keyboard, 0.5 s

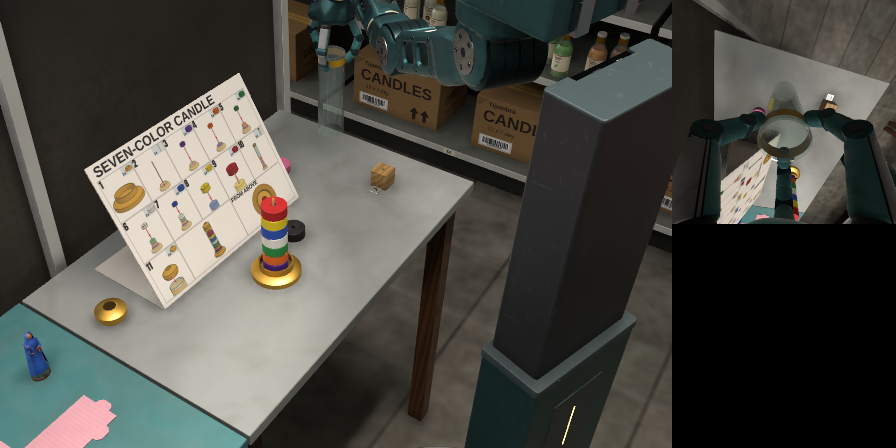R 1 857 1581, 0 100 0, 67 0 -75, 52, tips 0 -33 151, 30 17 152, -30 17 152. Base. Camera 1114, 1 64 77, 100 -1 0

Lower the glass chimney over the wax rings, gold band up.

> a34 r18 s35 q6 x15
